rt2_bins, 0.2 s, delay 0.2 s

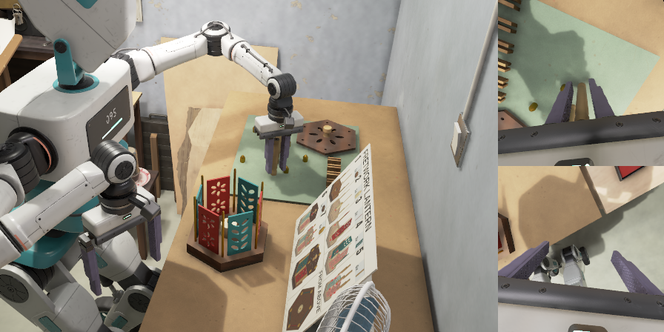R 318 -299 147, 0 0 -100, -50 -87 0, 128. L 487 305 41, 0 0 -100, -79 -61 0, 33. Base. Camera 735 -1008 948, -20 80 -56, 96 27 4

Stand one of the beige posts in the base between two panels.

0 128 128 128 128 128 128 0 128 128 128 128 128 128 255 128 128 128
